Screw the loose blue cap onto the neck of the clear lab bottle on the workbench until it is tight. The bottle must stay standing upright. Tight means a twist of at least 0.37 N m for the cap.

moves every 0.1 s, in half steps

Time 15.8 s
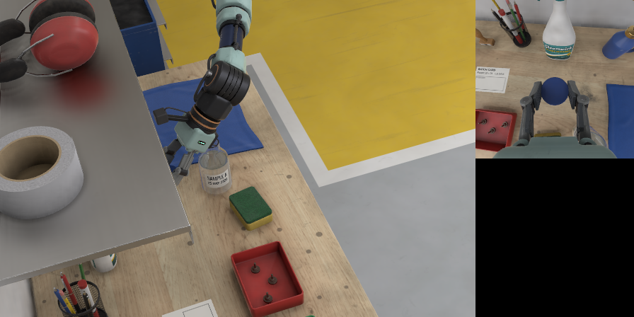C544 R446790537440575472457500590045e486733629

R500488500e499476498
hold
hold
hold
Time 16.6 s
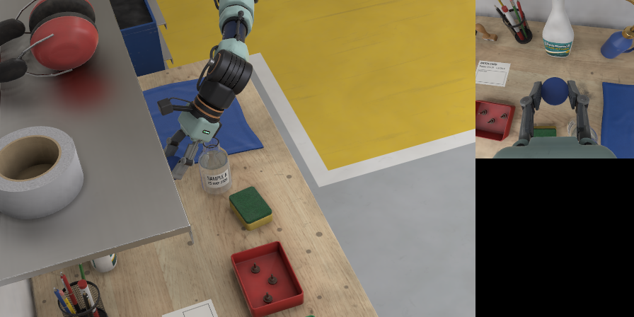C544 R449788543442575467451501587045e487741636

R531500559500470500500
R531502561501466502500
R531502559501462502500
R534502562500462500500
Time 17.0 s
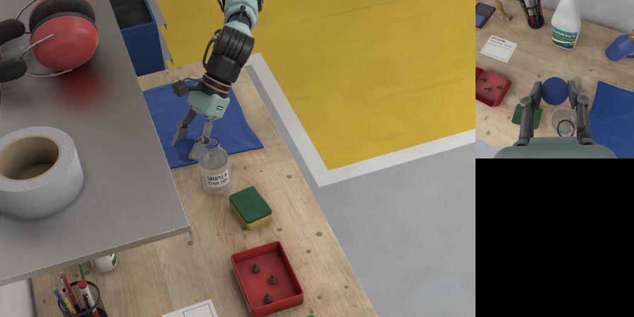C544 R457788556453575453430500571045e488759655

R534502562500462500500
R537504567500462500500
R539506573500462500500
R542508578500466500500
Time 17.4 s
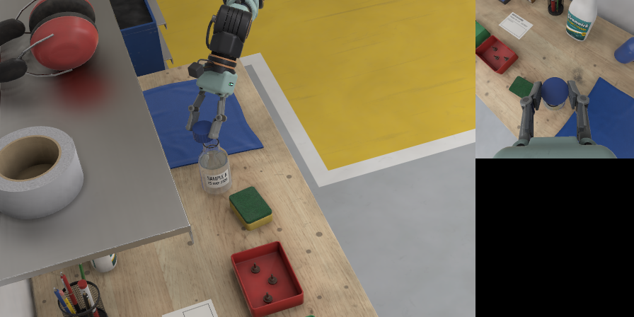C544 R464789569466575443415500552045e489770674

R542508578500470500500
R538508564502480499500
R524506542502490499500
R513504522500494500500
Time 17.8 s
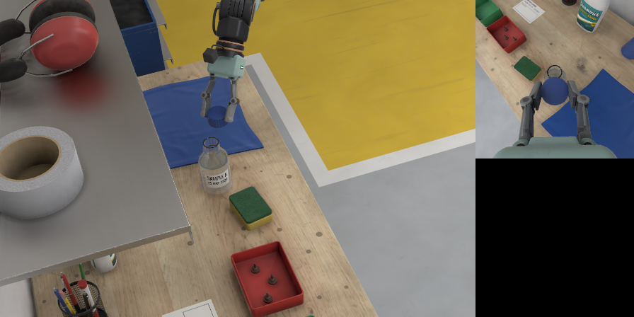C544 R472790583475575439407500538045e490774689

R506504513
hold
hold
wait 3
R496498491497500502500
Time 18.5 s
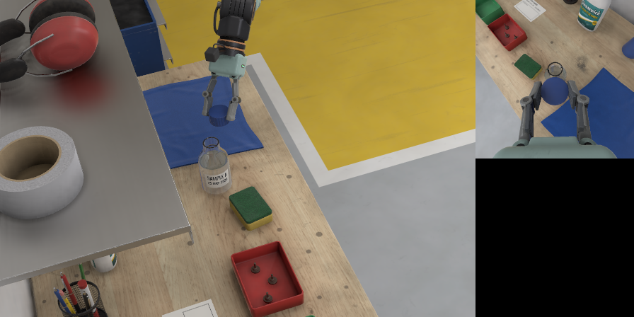C544 R472791584475575438407500537045e490774691

R492500481491500504500
R487502470483500507500
R483504465479500508500
R485508464479500508500
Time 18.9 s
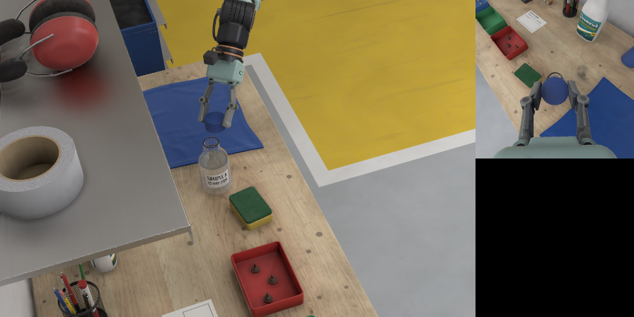C544 R469791578472567431407500537045e490774691

R488514469481500508500
R491514480487500506500
R495512489492500503500
hold
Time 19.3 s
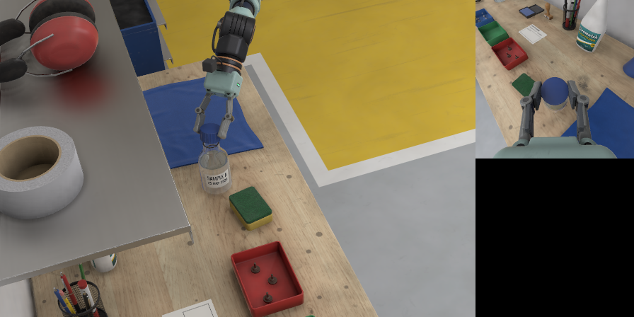C544 R467794573470559425407500537045e490774691

hold
hold
R500504500
R500508500
